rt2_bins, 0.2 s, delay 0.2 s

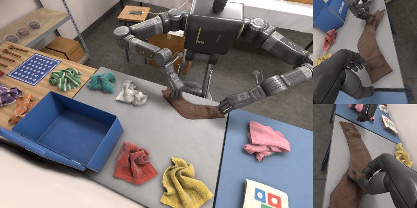R 442 -126 845, 1 0 -100, 60 80 1, 0, tips 16 45 121, 21 58 126, 4 56 125, -13 51 122, -27 53 109. L 478 160 851, 0 0 -100, -26 97 0, 55, tips 14 -12 125, 21 -82 125, 4 -82 126, -13 -82 122, -28 -85 109. Base. Camera 964 -108 1514, -53 -14 -84, -25 97 0

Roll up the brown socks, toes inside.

0 125 124 124 130 125 128 255 128 128 128 128 128 128 128 128 128 128 128 128 128 128 128 128 128 128 128 128 128 108 128 128 128 128 128 128 128 128 128 128 128 128 128 128 128 128 128 128
